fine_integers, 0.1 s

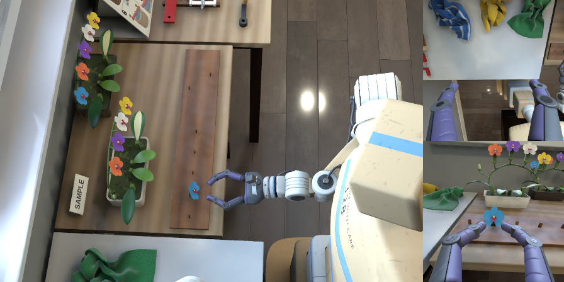R 417 -193 56, 98 -2 -20, -2 -100 0, 27, tips 0 -22 146, 0 22 147. L 452 280 388, 0 0 -100, 0 -100 0, 126, tips 0 75 146, 0 -74 147. Base. Camera 322 420 1664, 6 -43 -90, -100 -3 -5
41685,-19307,5555,24204,-245,19723,2658,0,-2168,14628,0,2150,14676,45232,28038,38833,-31415,8,-69,12610,0,7454,14602,0,-7408,14654,0,0,0

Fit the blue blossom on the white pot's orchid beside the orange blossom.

43837,-19398,3144,24352,-306,19630,2640,0,-2160,14629,0,2127,14672,45252,28041,38822,-31419,10,-62,12610,0,7454,14602,0,-7408,14654,7,-21,0
